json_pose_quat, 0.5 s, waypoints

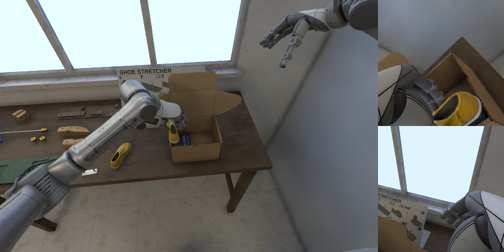R 631 -321 481, 0 50 -87, 100 0 0, 104, tips 9 -10 133, 25 112 135, 6 113 135, -11 113 131. L 624 -5 185, 19 3 -98, -9 100 1, 28, tips 15 -29 134, 25 -72 135, 7 -74 135, -12 -72 131. Base. Head -7 49. Camera 134 -12 754, 65 -8 -75, -12 -99 0
{"right": {"position": [0.631, -0.321, 0.481], "rotation": [0.183, -0.684, -0.682, -0.183], "gripper": 0.104, "thumb": [0.009, -0.010, 0.133], "index": [0.025, 0.112, 0.135], "middle": [0.006, 0.113, 0.135], "ring": [-0.011, 0.113, 0.131]}, "left": {"position": [0.624, -0.005, 0.185], "rotation": [0.096, -0.043, 0.994, 0.009], "gripper": 0.028, "thumb": [0.015, -0.029, 0.134], "index": [0.025, -0.072, 0.135], "middle": [0.007, -0.074, 0.135], "ring": [-0.012, -0.072, 0.131]}, "base": [0.000, 0.000, 0.000], "head": [-0.118, 0.850]}

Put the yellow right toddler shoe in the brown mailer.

{"right": {"position": [0.630, -0.321, 0.482], "middle": [0.007, 0.113, 0.135]}, "left": {"position": [0.634, -0.126, 0.185], "rotation": [0.099, 0.000, 0.995, 0.000], "gripper": 0.014, "thumb": [0.015, -0.050, 0.128], "index": [0.024, -0.062, 0.132], "middle": [0.006, -0.067, 0.133], "ring": [-0.012, -0.069, 0.131]}}
